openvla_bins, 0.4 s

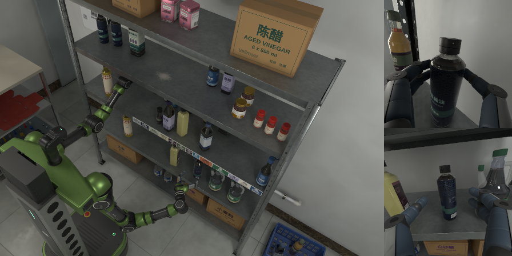R -6 317 2010, 53 -60 59, 84 44 -31, 79, tips 0 -49 146, 12 47 146, -12 47 147. L -419 -477 2206, -11 -74 66, 99 -3 13, 54, tips 0 34 144, 12 -37 146, -12 -37 147. Base. Camera 2442, 8 -67 -74

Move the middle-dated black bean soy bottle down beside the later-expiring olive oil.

128 127 128 128 128 128 159 128 128 128 128 128 128 128 128 128 129 120 119 128 128 128 78 128 128 128 128 128 128 128 128 128 128 128 128
